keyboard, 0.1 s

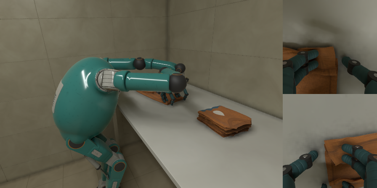R 172 470 1093, 15 97 20, -56 -8 83, 45, tips 0 -32 145, 12 30 146, -12 31 146. L 281 470 1175, 10 98 18, 55 9 -83, 45, tips 0 32 145, 12 -30 146, -12 -30 146. Base. Camera 490, -2 34 94, 100 5 0

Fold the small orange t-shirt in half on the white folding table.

R> f1 L> f1
